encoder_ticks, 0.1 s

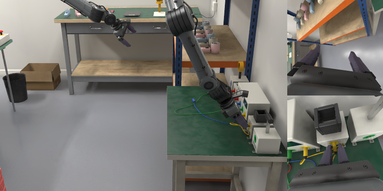R joints -32 47 -19 67 13 -13 -98, 206 -633 56, 47 -39 -79, -64 -77 0, 21. L joints -58 40 -24 130 35 -24 129, 212 269 257, 71 0 -71, -66 -35 -66, 94. Torso joints 708. Base. Camera -935 -1465 833, 53 74 -42, 81 -59 -2
1685,2585,1832,2814,2201,1900,931,21,1385,2503,1779,3532,2448,1774,3519,94,708,0,0,2048

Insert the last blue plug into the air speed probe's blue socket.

1675,2590,1836,2826,2203,1896,934,30,1385,2503,1778,3532,2448,1774,3518,94,708,0,0,2048
